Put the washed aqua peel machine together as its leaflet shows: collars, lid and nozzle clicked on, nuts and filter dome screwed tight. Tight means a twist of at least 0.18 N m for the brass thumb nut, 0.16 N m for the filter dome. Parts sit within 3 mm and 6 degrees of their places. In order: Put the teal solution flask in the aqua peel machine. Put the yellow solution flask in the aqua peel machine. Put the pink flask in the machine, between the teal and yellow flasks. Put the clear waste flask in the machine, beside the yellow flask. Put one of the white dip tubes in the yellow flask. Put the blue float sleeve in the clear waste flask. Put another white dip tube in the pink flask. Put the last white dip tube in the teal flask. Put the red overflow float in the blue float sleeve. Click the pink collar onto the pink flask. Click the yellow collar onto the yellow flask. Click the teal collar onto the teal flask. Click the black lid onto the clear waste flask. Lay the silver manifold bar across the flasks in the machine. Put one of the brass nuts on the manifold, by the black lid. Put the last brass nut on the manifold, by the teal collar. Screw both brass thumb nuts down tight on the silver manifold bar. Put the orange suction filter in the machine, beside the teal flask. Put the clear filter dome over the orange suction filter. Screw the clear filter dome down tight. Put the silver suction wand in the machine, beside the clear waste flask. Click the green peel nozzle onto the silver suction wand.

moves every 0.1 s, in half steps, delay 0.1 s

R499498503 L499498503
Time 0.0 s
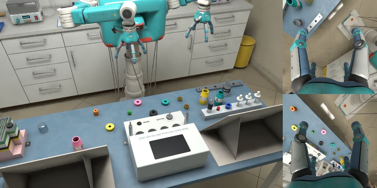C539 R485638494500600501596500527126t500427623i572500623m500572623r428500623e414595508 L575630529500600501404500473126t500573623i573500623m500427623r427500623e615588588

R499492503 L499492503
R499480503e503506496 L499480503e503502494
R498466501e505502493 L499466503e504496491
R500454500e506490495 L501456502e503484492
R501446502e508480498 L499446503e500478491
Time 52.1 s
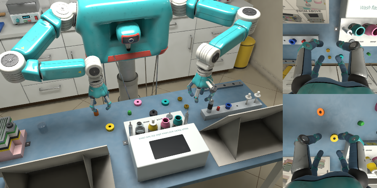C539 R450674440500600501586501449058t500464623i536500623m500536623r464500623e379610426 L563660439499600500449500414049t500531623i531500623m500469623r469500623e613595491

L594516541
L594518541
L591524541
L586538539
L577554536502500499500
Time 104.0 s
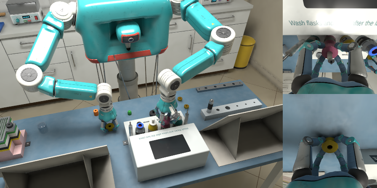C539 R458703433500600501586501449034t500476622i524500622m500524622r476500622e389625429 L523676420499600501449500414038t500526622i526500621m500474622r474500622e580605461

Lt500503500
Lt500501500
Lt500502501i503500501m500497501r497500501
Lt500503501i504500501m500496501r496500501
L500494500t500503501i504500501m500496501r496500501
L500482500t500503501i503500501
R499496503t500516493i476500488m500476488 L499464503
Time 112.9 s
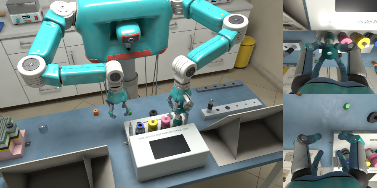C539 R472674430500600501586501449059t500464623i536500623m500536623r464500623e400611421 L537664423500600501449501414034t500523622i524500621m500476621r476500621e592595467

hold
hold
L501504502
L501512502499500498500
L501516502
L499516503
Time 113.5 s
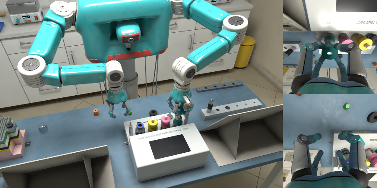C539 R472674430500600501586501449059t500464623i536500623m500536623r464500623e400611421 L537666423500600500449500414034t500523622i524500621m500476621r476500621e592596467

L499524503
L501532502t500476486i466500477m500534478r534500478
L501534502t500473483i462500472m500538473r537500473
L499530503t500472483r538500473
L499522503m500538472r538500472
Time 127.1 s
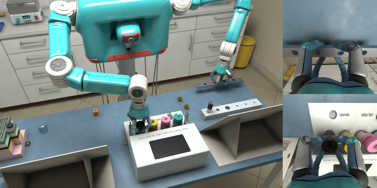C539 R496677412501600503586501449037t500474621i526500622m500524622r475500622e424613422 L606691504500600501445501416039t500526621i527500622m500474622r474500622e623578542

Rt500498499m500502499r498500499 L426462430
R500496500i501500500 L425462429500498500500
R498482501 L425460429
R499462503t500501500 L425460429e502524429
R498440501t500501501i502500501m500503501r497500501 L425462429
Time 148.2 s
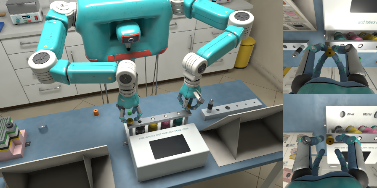C539 R485660410499600501586501449043t500472623i528500623m500529623r471500623e413605419 L547662425500600500449500414017t500515620i516500620m500485620r485500620e600594473

L501514502
L498510501
L499510503
hold
L500510500
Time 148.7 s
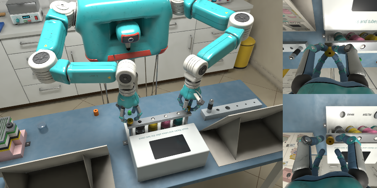C539 R485660410499600501586501449043t500472623i528500623m500529623r471500623e413605419 L547665426498600499449498414017t500515620i515500620m500484620r485500620e600596474

hold
hold
L501500502
L501492502
L498484501
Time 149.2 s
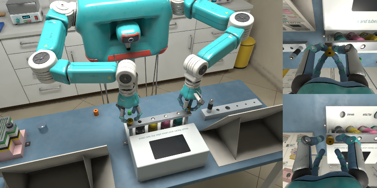C539 R485660410499600501586501449043t500472623i528500623m500529623r471500623e413605419 L547665426498600499449498414017t500515620i515500620m500485620r485500620e600595474

L498476501
L499482503
hold
hold
L500504500499500498500
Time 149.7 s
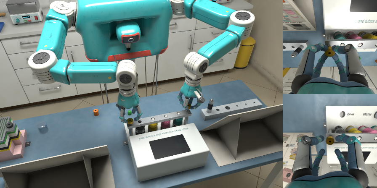C539 R485660410499600501586501449043t500472623i528500623m500529623r471500623e414605419 L547662426498600499449498414017t500515620i515500620m500484620r485500620e601594474

L500510500498500496500
L501514502
L501514502
L499510503
L499506503
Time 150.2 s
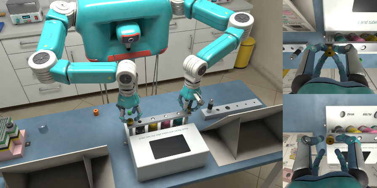C539 R485660410499600501586501449043t500472623i528500623m500529623r471500623e413605419 L547666426499600499449498414017t500515620i515500620m500485620r485500620e600596474

L499502503
hold
hold
R501512502
R501528502
R501530502
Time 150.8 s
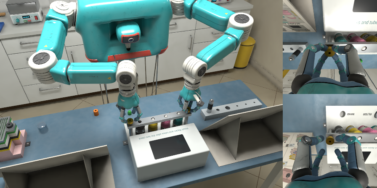C539 R486661410499600501586501449043t500472623i528500623m500529623r471500623e414606419 L547667426499600498449498414017t500515620i516500620m500485620r485500620e600596474

R501522502
R499510503
R499502503
hold
Rt500504500i496500500m500495500r504500500
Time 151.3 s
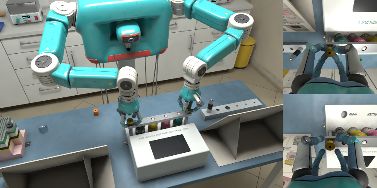C539 R486667410499600501586502449043t500472623i528500623m500529623r471500623e414609420 L547667426499600499449498414017t500515620i516500620m500485620r485500620e600596474

Rt500512500i489500500m500488500r512500500 Li465499471r535499470
Ri488500500m500487500r512500500
Rt500506500i493500500m500494500r507500500
Rt500509496i486500494m500486493r514500494
Rt500520488i472500482m500471481r528500482
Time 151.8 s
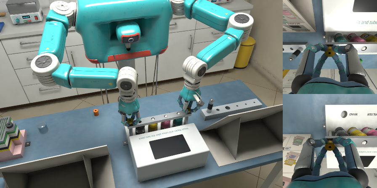C539 R486667410499600501586502449022t500482623i518500623m500518624r482500623e414609420 L547667426499600499449498414017t500515620i516500620m500485620r485500620e600596474

Rt500529479i462500467m500461466r538500467
Rt500529478i461500465m500460464r539500464
Ri462500466m500461465r538500466
Rt500528479
hold
hold
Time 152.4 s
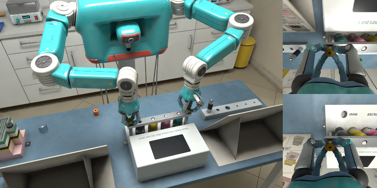C539 R486667410499600501586501449017t500485621i515500621m500516622r485500622e414609420 L547667426499600498449498414017t500515620i516500620m500485620r485500620e600596474

hold
R499500503 L499500503502500499500
R499502503500504500500 L498502501504504498500
R499502503500524500500 L498502501504522498500
R501500502500550500500e498502501 L499502503502548499500
R501500502500580500500 L499502503500578500500
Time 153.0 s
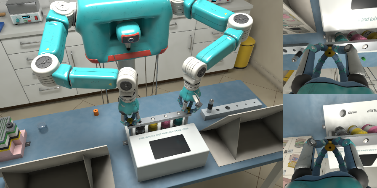C539 R486667410499600501578501438017t500485621i515500621m500516622r485500622e414609420 L547667426500600501439500421017t500515620i516500620m500484620r485500620e599596473

R499500503498604501500 L499502503500600500500
R499500503498614501500 L498502501500610500500
R501500502500616500500 L498502501500612500500
R499500503500616500500 L498502501500612500500
R498500501500618500500e501518506 L498502501501614502500
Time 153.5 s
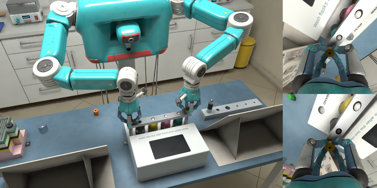C539 R486667410499600501490501401017t500485621i515500621m500516622r485500622e414613421 L547667426500600500400500504017t500515620i516500620m500484620r485500620e599595472

R498500501500616500500 L498502501501612502500
R498500501500616500500 L498502501500612500500e499490498
R498500501500616500500 L498502501500612500500
R498500501500612500500 L498502501500610500500
R498500501498590501500 L498502501498602501500
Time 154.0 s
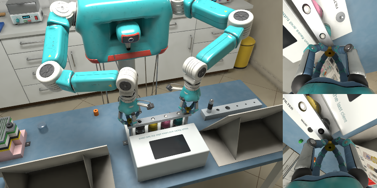C539 R486668410500600501407500464017t500485621i515500621m500516622r485500622e414619423 L547667426500600501454499589017t500515620i515500620m500484620r485500620e598593472

R501498502498564501500e514544522 L498502501498590501500
R500498500500544500500e527574543 L498502501500582500500
R498498501500524500500 L498502501500576500500
Re507520514 L498502501500560500500
L496502502500532500500
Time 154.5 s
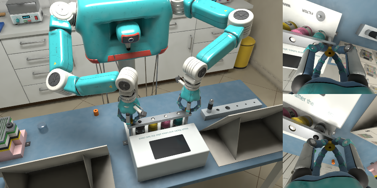C539 R486668410499600501400499509017t500485621i515500621m500516622r485500622e418631430 L547667426499600501530500595017t500515620i516500620m500484620r485500620e598592472

hold
hold
R498500501500492500500t500524483i466500473m500465472r534500473 L498502501500492500500t500478485i469499477m499531476r532499476
R498500501500480500500t500511494i484500491m500483491r517500491 L498502501500480500500t500490495i485499492m500515492r515499492
R498498501500452500500t500499500i500500501m500500501r500500501 L496502502500454500500t500501500i500500501m500500501r500500501
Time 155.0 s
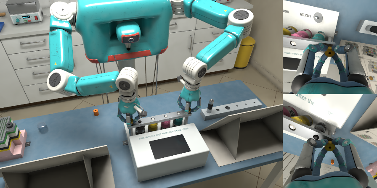C539 R486668410499600501400499505017t500485621i515500622m500516622r485500622e419632430 L547667426500600501534499594018t500515620i516500620m500484620r485500620e598592472

R498498501500424500500t500498500i501500500m500502500r498500500 L496502502500424500500t500502500i501500500m500499500r499500500
R500500500500402500500t500498500i502500500m500503500r498500500e488470481 L498502501500402500500t500503500i502500500m500498500r498500500
R500500500500388500500t500497499i503500499m500503499r497500499e483450471 L498502501500388500500t500503500i503500500m500497500r497500500
R499496503500382500500t500491500i509500500m500509500r491500500 L499498503498382501500t500507501i507500501m500493501r493500500
R499496503502382499500t500489501i509500501m500509500r490500500 L499496503498382501500t500508502i509500502m500491502r491500501
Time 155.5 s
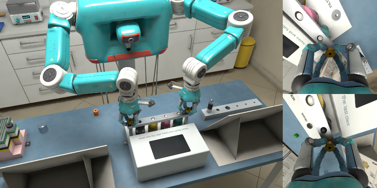C539 R486668409499600500430500429026t500480622i519500622m500520622r480500622e416624426 L547667426500600501453499588026t500520621i519500621m500480621r480500622e598593472

R500496504502382499500t500493502m500507501r493500501 L501496502500382500500r493500501e500500500
R498496501500382500500t500498501 L500496500500382500500m500496501
R500496500500382500500 L498496501500382500500
R501496502500382500500 L499498503500382500500
R499496503500382500500 L501496502500382500500
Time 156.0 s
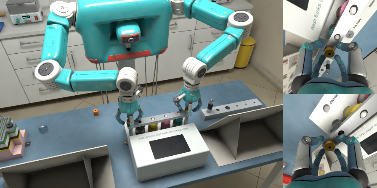C539 R486668410499600501523501403042t500472623i527500623m500528623r472500623e414617422 L547667426499600501400499507041t500527623i527500623m500473623r473500623e599594472

R499496503500382500500e495474491 L499496503500382500500
R499498503500382500500 L498498501500382500500
R501498502500382500500 L498498501500382500500
R499496503502382499500 L501496502502382499500
R499496503500384500500 L499496503502382499500
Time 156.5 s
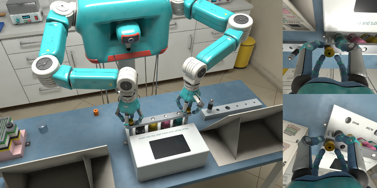C539 R486667410500600501600501490042t500472623i527500623m500528623r472500623e414611420 L547667425499600501461500408041t500527623i527500623m500473623r472500623e599597473

R499496503500384500500 L499498503500382500500e500500500
R501496502500382500500 L499498503499382498500
R499498503500382500500 L501496502499382498500
R498496501500384500500t500504500i496500500m500496500r504500500 L499496503500384500500t500497500i497500500m500503500r503500500
R500496500500394500500t500512500i488500500m500488500r512500500 L499496503500396500500t500489500i489500500m500511500r511500500
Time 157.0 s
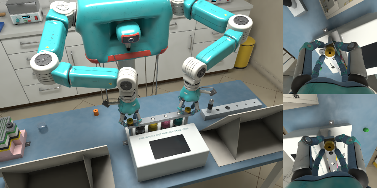C539 R486667410499600501553499585042t500472623i527500623m500528623r472500623e414607419 L547667426500600500566500425041t500527623i527500623m500473623r472500623e599598473

R501496502500416500500t500512500i488500500m500488500r512500500 L498496501500418500500t500489500i489500500m500511500
R499498503500476500500t500504499i494500498m500494498r506500498 L498498501500476500500i492500500m500508500r508500500
R499498503500540500500t500513493i481500489m500480489r520500489 L499498503500538500500t500493496i489500495m500511495r511500495
R499498503500582500500t500524484i467500476m500467476r533500476 L499498503500582500500t500481488i473500482m500526482r525500483
R499496503500602500500t500524484i468500477r532500477 L498498501500604500500t500474481i465500471m500534472r534500473
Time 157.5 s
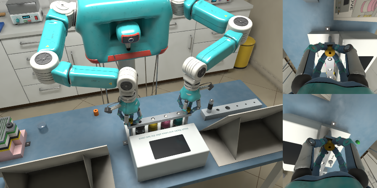C539 R486667410499600501532499595020t500483622i516500622m500516622r483500622e414605419 L547667426500600501581500441021t500517623i517500622m500484622r483500622e599599473

R499494503500610500500t500521487i472500481m500472481r528500481 L498496501500610500500t500480487i472500480m500527481r527500481
R499494503498612501500 L498494501498612501500t500481488i473500482r526500483
R499494503498612501500 L498494501498612501500t500478486i470500478m500530478r529500479
R499494503500612500500 L498494501500612500500t500476483i467500473m500533473r532500474
R499494503500612500500 L498494501500612500500t500473480i464500469m500536469r535500470
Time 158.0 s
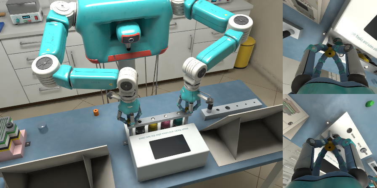C539 R486668410499600501598501520018t500484622i516500621m500515621r484500621e414610420 L547667426500600501489501401018t500516621i516500621m500485621r484500621e599598473

R499494503500612500500 L498494501498612501500
R499494503498612501500e500512504 L498494501498612501500
R499494503498612501500 L496494502500612500500
R499494503500612500500i472499481r528499481 L496494502500612500500
R499494503499614498500i472499481 L496492502498614501500e498486496
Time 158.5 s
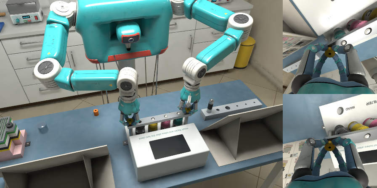C539 R486668410499600501565502424018t500484622i516500621m500515621r484500621e414615422 L547668426500600501408500461018t500515621i515500621m500485621r484500621e599596473

R499494503500614500500t500523484i469499477m500469477r532499476 L497492504498614501500
R499494503500612500500t500520487i472499481m500473481r528499480 L498494501500612500500
R499494503498612501500i472499482r528499481 L498494501500612500500
R499494503498612501500i473499482r528499481e505518509 L497492504500612500500
R499494503500612500500t500522486i470499479m500471479r530499479 L499494503500612500500
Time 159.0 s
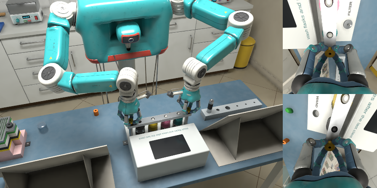C539 R486668410499600501464501407018t500484622i516500621m500515621r484500621e415622424 L547668426500600500422500562018t500516621i515500621m500485621r484500621e599593472

R499494503500612500500t500520487i472499481m500473481r528499480e501504502 L498494501500612500500
R499494503498612501500i472499481r528499480 L499492503500612500500
R499494503498608501500i472499481r528499481 L499492503500610500500
R501494502499594498500i472499482r528499481 L499494503500594500500t500476483i467500473m500533473r533500474
R501494502499572498500i472499481r528499480e515536524 L499494503500572500500t500481488i473501481m500527481r527501482
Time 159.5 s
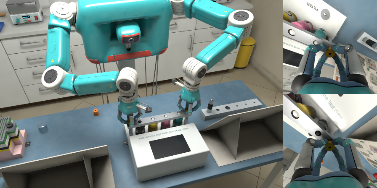C539 R486668410499600501401499483018t500484621i516500621m500516621r484500621e416626427 L547668426500600501514499599018t500516621i515500621m500485621r484500621e598592472

R500494500500540500500t500523485i469499477m500469477r532499477e516532521 L499492503500540500500i474501482m500526482r526501483
Rt500526482i466499472m500466473r535499472
R500494500498502501500t500528479i463499468m500463468r537499467 Li474501482r526501482
Ri463499468r537499467
Ri464499469r537499468 L499494503
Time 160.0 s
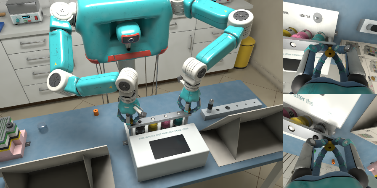C539 R486668410499600502400499510018t500484621i515500621m500515621r484500621e419632430 L547668426500600501538499592018t500516621i516500621m500485621r484500621e598592472

Ri464499469r537499468
hold
Ri464499469r537499468 L499492503
Ri464499469r537499468 L497490504
Ri464499469r537499468
Ri464499469r537499468 Lt500478486i470501478m500530478r530501478
Ri464499469r537499468 Lt500476483i467501474m500533474r533501474
Ri464499469r537499468 Lt500473480i464501469m500536469r536501469
R499492503499494498500t500515491i479499487m500478487r522499487 L497490504498496501500t500485491i479501487m500521487r521501487
R499492503499488498500t500501500i499500500m500499500r501500500 L497490504498490501500t500501500i500500501m500500501r500500501
R501494502500466500500t500499500i501500500m500501500r499500500 L497490504500468500500t500502500i501500500m500499500r499500500
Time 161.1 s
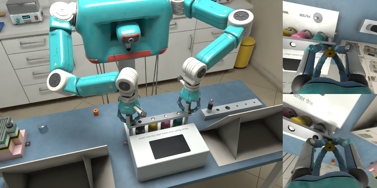C539 R486668410499600501400499508018t500484621i515500621m500515621r484500621e418632430 L547668426500600500537500593018t500516621i515500621m500485621r484500621e598592472

R501494502500436500500t500498500i502500500m500502500r498500500 L497492504500438500500t500502500i502500500m500498500r498500500
R499496503500412500500t500497499i502500499m500502499r497500499 L499496503500412500500t500503500i503500499m500497499r498500499e500498500
R499498503500394500500t500493500i507500500m500507500r493500500e483456475 L501498502500394500500t500506500i508500500m500493500r495500499
R499498503500384500500t500491500i509500500m500509500r491500500 L499498503500386500500t500507501i508500501m500491500r493500500
R498498501500384500500t500494501i508500501r493500501e488464481 L499498503501382502500i507500501m500493501
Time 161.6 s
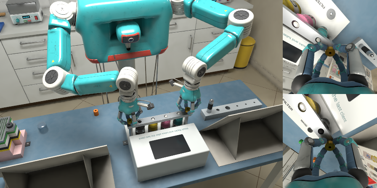C539 R486667410499600501416500446028t500479622i520500622m500520622r479500622e416625426 L547667425500600500473500596028t500521622i520500622m500480622r479500622e598592472

R499498503502382499500t500497501m500504501 L501498502500382500500t500503501i504500501r496500501
R499496503502382499500i502500501r499500501 L502498504500382500500r498500501
R498496501500382500500 L499498503500382500500i502500501
R499496503500382500500 L499496503500382500500t500501500
R499498503500382500500 L499496503500382500500
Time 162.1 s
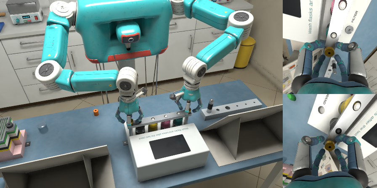C539 R486667410499600501512501401042t500473623i528500623m500528623r472500623e414617422 L547667426500600500402500518040t500527623i527500623m500473623r473500623e599594472

R499498503500384500500 L501498502500382500500e500502500
R499498503500384500500 L500498500500382500500
R501496502500382500500 L498496501500382500500
R501496502500382500500 L499496503500382500500
R498496501500382500500 L499498503500384500500
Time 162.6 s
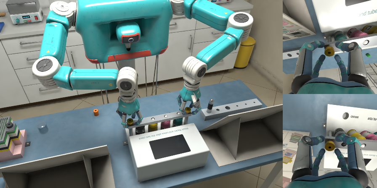C539 R486667410499600501595501468042t500473623i528500623m500528623r472500623e414612420 L547667425500600500441500419041t500527623i528500623m500473623r472500623e599595473

R498496501502382499500 L499498503500382500500
R499498503500382500500 L499496503500382500500
R501496502500382500500 L499498503502382499500
R499496503500382500500 L501498502502382499500
R499498503500388500500t500508500i492500500m500492500r509500500 L500496500500388500500t500492500i491500499m500507500r508500500e500502500
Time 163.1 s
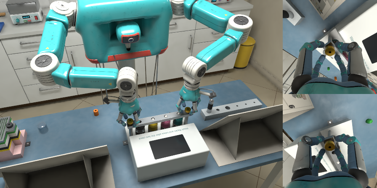C539 R486667410499600501570500571042t500473623i528500623m500528623r472500623e414607419 L547667426500600501547501412041t500527623i528500623m500473623r472500623e599598473

R499498503500400500500t500511500i488500500m500488500r512500500 L498496501500400500500t500489500i487500499m500511500r511500500
R499496503500444500500t500511500i488500500m500488500r512500500 L499496503500444500500t500488500i488500500m500511500r512500500
R499496503500510500500t500504498i493500497m500493497r508500497 L499498503500510500500t500496499i494500498m500506498r506500498
R499498503500564500500t500513492i480500488m500480488r521500488 L499498503500564500500t500487492i481500489m500519489r519500489
R499498503500596500500t500524484i468500476m500468476r533500475 L497498504500596500500t500476483i467500474m500531476r532500475
